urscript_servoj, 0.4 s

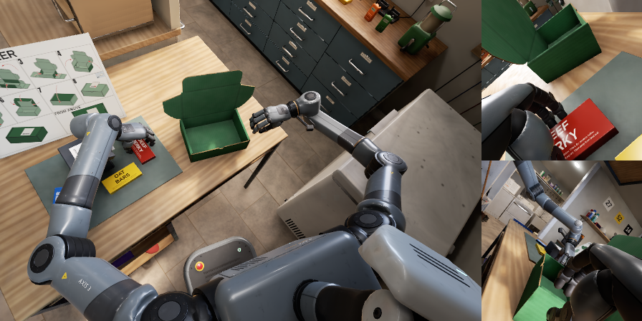R joints 37 67 -56 73 -25 69 72, 544 -218 900, 3 54 -84, 5 84 54, 26, tips 17 25 123, 25 68 124, 6 68 125, -14 68 121. L joints 44 49 -40 77 94 -67 -55, 629 219 824, 0 -1 -100, -26 97 -1, 57, tips 17 -6 124, 27 -83 125, 6 -76 125, -15 -76 121. Torso joints 630. Base. Camera 172 162 1645, 32 -32 -89, -35 -91 20
servoj([0.6383, 1.1629, -0.9719, 1.2717, -0.4306, 1.2089, 1.2642]) # right
rq_move(186) # right
set_thumb([0.017, 0.025, 0.123]) # right
set_index([0.025, 0.068, 0.124]) # right
set_middle([0.006, 0.068, 0.125]) # right
set_ring([-0.014, 0.068, 0.121]) # right
servoj([0.7650, 0.8628, -0.7064, 1.3440, 1.6442, -1.1648, -0.9685]) # left
rq_move(105) # left
set_thumb([0.017, -0.006, 0.124]) # left
set_index([0.027, -0.083, 0.125]) # left
set_middle([0.006, -0.076, 0.125]) # left
set_ring([-0.015, -0.076, 0.121]) # left
set_torso([0.630])
set_base([0.000, 0.000, 0.0000])

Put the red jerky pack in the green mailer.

servoj([0.6411, 1.1598, -0.9735, 1.2664, -0.4310, 1.2110, 1.2649]) # right
set_ring([-0.015, 0.069, 0.121]) # right
servoj([0.7655, 0.8632, -0.7068, 1.3402, 1.6451, -1.1698, -0.9678]) # left
rq_move(162) # left
set_thumb([0.018, -0.030, 0.121]) # left
set_index([0.026, -0.071, 0.124]) # left
set_middle([0.006, -0.070, 0.123]) # left
set_ring([-0.015, -0.072, 0.120]) # left
set_base([0.000, 0.000, 0.0005])
